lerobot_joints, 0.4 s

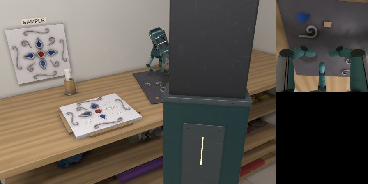R joints -29 39 76 -19 -80 -153, 579 242 34, -1 0 -100, -100 1 1, 39, tips 0 -28 136, 24 14 136, -24 14 136. Torso joints 615. Base. Camera -808 30 538, 89 22 -41, 22 -97 -4
{"j1.pos": -29.3, "j2.pos": 38.9, "j3.pos": 76.2, "j4.pos": -18.7, "j5.pos": -80.1, "j6.pos": -152.6, "grip.pos": 26, "thumb_x.pos": 0.0, "thumb_y.pos": -27.7, "thumb_z.pos": 136.5, "index_x.pos": 23.8, "index_y.pos": 13.8, "index_z.pos": 136.0, "middle_x.pos": -23.8, "middle_y.pos": 13.8, "middle_z.pos": 136.2, "t1.pos": 615.4, "forward.pos": 0.0, "left.pos": 0.0, "turn_left.pos": 0.0}

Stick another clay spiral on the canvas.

{"j1.pos": -23.5, "j2.pos": 44.7, "j3.pos": 62.9, "j4.pos": -16.9, "j5.pos": -71.4, "j6.pos": -154.7, "grip.pos": 26, "thumb_x.pos": 0.0, "thumb_y.pos": -27.4, "thumb_z.pos": 136.4, "index_x.pos": 23.9, "index_y.pos": 13.8, "index_z.pos": 135.9, "middle_x.pos": -24.0, "middle_y.pos": 13.8, "middle_z.pos": 136.1, "t1.pos": 615.3, "forward.pos": -0.2, "left.pos": 0.0, "turn_left.pos": 0.0}
